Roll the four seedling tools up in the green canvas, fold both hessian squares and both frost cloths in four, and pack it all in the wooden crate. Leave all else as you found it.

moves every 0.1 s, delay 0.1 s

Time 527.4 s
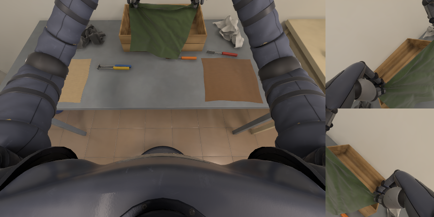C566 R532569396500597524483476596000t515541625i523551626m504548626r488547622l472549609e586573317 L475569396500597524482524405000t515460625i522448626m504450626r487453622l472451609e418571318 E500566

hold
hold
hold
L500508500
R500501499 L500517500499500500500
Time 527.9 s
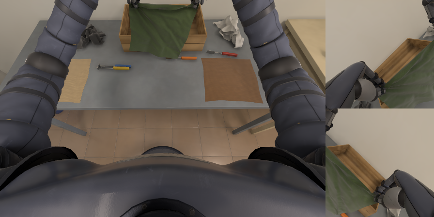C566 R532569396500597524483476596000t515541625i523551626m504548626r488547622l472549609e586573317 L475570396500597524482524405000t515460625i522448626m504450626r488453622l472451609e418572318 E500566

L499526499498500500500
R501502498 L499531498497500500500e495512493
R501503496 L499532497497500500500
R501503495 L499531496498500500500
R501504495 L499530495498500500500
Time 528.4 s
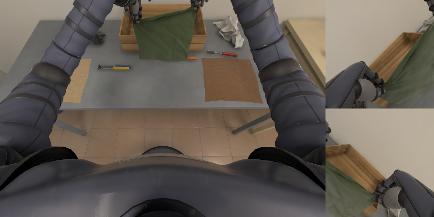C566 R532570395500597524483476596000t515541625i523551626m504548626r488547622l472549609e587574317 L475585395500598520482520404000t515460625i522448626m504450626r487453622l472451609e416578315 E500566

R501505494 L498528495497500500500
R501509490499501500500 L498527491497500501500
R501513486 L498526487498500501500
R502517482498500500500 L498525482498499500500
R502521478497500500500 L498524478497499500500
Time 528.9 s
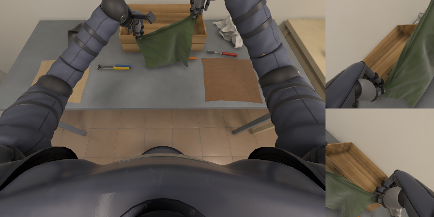C566 R532577388500597523483478596000t515541625i523551626m504548626r488547622l472549609e590580313 L475601388501599515482515403000t515460625i522448626m504450626r487453622l472451609e414588308 E500566

R502524475497500500500e512514487 L498523476497500501500
R501526473496500500500e513514486 L498523475497500501500
R501527473496500500500 L498523475497500501500
R501527474496500500500 L498523475497500500500e489509485
R501526475495500500500 L498523476497500500500
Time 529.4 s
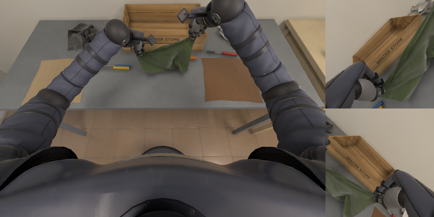C566 R532591374499599517483484597000t515541625i523551626m504548626r488547622l472549609e595588305 L475613375501599510482510402000t515460625i522448626m504450626r487453622l472451609e409594300 E500566

R501525476495500499500 L498523478
R500524478496500499500 L499525478497501501500
R500524479496500500500 L499527478497501501500
R501524479495500500500 L499527478497501500500
R501524478495500500500 L498526478497501500500
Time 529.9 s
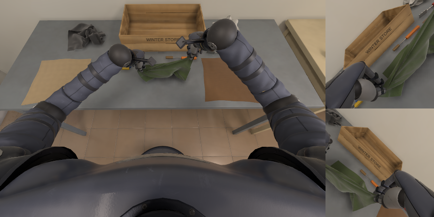C566 R532605361500600508483492598000t515541625i523551626m504548626r488547622l472549609e599595297 L475627362501600505481505402000t515460625i522448626m504450626r487453622l472451609e405600291 E500566

R501524479495500500500 L498524480497501501500
R501524479495500500500 L499522482497501501500
R501524479496500500500 L499518486497501500500
R501524479496500499500 L498514489498501500500
R500524479497500499500 L498510491
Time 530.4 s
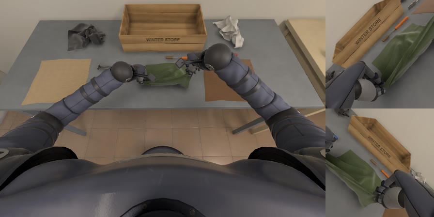C566 R532618349500600500483500599000t515541625i523551626m504548626r488547622l472549609e602601288 L475638353501600500479500402000t515460625i522448626m504450626r487453622l472451609e402604285 E500566

R500525479497500500500 L499508493498500501500
R500524479497500500500 L500506495
R500524480497500500500 L500505496499500500500
R500525479 L500504496499500500500
R500524479498500500500e507504483 L500503496499500500500
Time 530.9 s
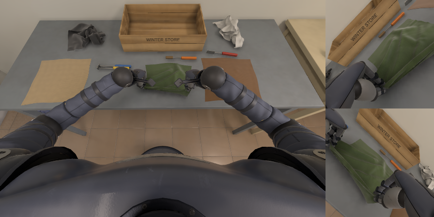C566 R532632337500600496483504598000t515541625i523551626m504548626r488547622l472549609e605605278 L474642350500600498479498402000t515460625i522448626m504450626r487453622l472451609e402605283 E500566

R500522481e506503486 L500503497499500500500
R500520484498500500500
R500516487 L499501499
R500510491
R500505494
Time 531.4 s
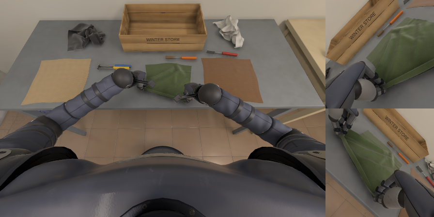C566 R532641329500600493483507598000t515541625i523551626m504548626r488547622l472549609e607607272 L474642349500600497479497402000t515460625i522448626m504450626r487453622l472451609e402605282 E500566

hold
L500500501
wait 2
Li498512495m500506497
Lt501489495i498505498m500499498r499494501l499494501
Lt501505499i499490500m500487500r499483501l499484502
Lt500517499i499482500m500480500r499479501l500478500
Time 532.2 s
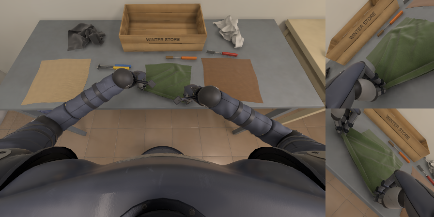C566 R532642329500600493483507598000t515541625i523551626m504548626r488547622l472549609e607607271 L475643349500600497479497402000t515460625i522449626m504450625r487451622l472450609e402605282 E500566

Lt500520500i499480499m500485500r501487499l501484499
Lt500514500i500487499m500490500r501491499l501493499
Lt500505500m500495500r501495499l501495500
Li500499500
hold
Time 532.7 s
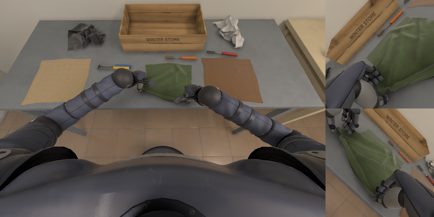C566 R532642329500600493483507598000t515541625i523551626m504548626r488547622l472549609e607607271 L474643349500600497479497402035t515479624i521428625m504429625r488429621l472427610e402605282 E500566

hold
hold
L495490497500501500500t500502500i500498500m500497500r500497500l500498500e492493501
L490480495501502500500t500504500i500496500m500496500r500495500l500496500
R500500500 L488477494501502500500t500504500i500496500m500496500l500496500
L490479494501502500500
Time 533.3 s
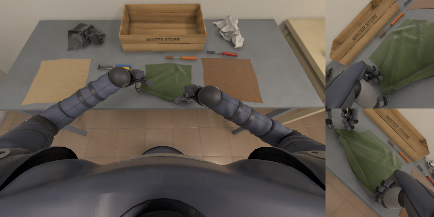C566 R532642329500600493483507598000t515541625i523551626m504548626r488547622l472549609e607607271 L472637348500600498477498403041t515481624i521425625m504425625r488424621l472423610e397602282 E500566

L494487497r500499500
L498496499500501500500
L500500500
hold
L501501499t500499500i500501500r500502500l500501500
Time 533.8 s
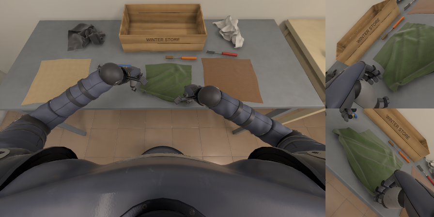C566 R532642329500600493483507598000t515541625i523551626m504548626r488547622l472549609e607607271 L469633346500600499475499403044t515483624i521423625m504423625r488423621l472421610e395600282 E500566

L506505496501500500500t500494500i500503500m500501500
L512510493503500500500t500497500m500503500r500503500
L514515493504500500500t500496500i500503500m500502500l500503500
L512518493503500500500t500499500m500503500r500502500l500502500
L508517496503500500500t500496500i500503500m500501500l500502500
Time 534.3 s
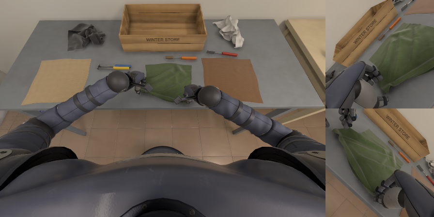C566 R532642329500600493483507598000t515541625i523551626m504548626r488547622l472549609e607607271 L475639344500600503475503403037t515478624i521427625m504426625r488426621l472424610e399605279 E500566

L503515498t500501500i500501500m500501500
L501511500
L501507500t500502500i500499500
hold
L500501500
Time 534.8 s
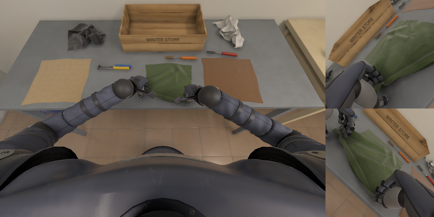C566 R532642329500600493483507598000t515541625i523551626m504548626r488547622l472549609e607607271 L476644343500600505475505403036t515479624i521428625m504427625r488427621l472425610e400606277 E500566

L500500500501500500500
hold
hold
L500500501t500497500i500503500m500504500r500503500l500503500
Lt500496500i500502500m500501500r500506500l500506500
L500500501501500500500t500497500i500503500m500503500r500502500l500502500
